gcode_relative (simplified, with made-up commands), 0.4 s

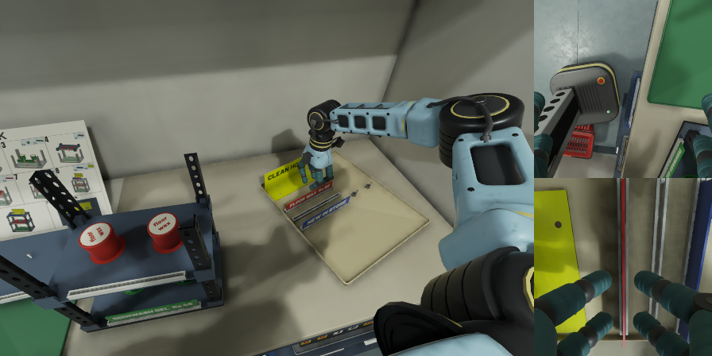R 504 -449 951, 0 1 -100, -100 -2 0, 16, tips 19 -16 131, 19 16 131, -19 16 131, -19 -16 131. L 331 404 1105, -2 -8 -100, 99 -17 0, 112, tips 19 67 131, 19 -66 131, -19 -66 131, -19 66 131. Base. Head -32 44. Camera 123 -43 1486, 61 -38 -70, -53 -85 0

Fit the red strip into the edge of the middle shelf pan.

T1 G91 G1 X0.5 Y-0.3 Z-11.8 A-0.1 B-0.2 C0.0 S15.9
